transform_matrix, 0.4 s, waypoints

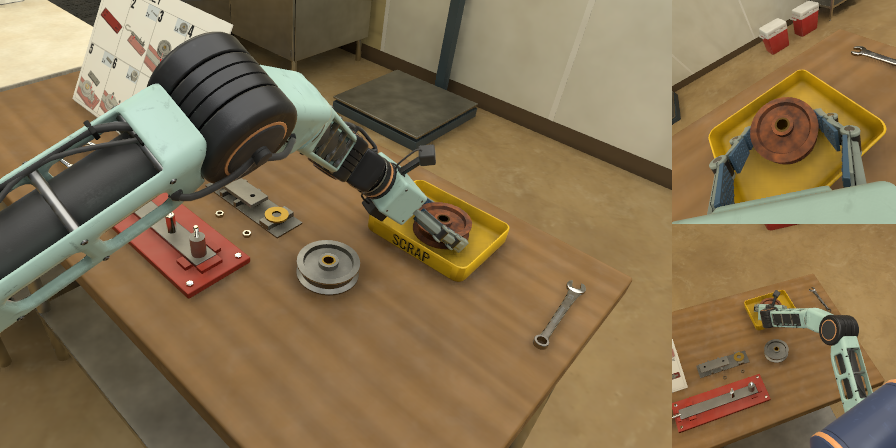R 821 -29 23, 69 -30 -66, -41 -91 -1, 98. Base. Camera 129 -385 619, 58 51 -63, 69 -72 6
matrix: 0.599 -0.410 0.688 0.821 -0.274 -0.912 -0.305 -0.029 0.753 -0.006 -0.659 0.023; gripper: 0.098
base: 0.000 0.000 0.000

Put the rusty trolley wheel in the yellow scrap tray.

matrix: 0.597 -0.411 0.689 0.821 -0.275 -0.912 -0.306 -0.029 0.754 -0.007 -0.657 0.024; gripper: 0.111
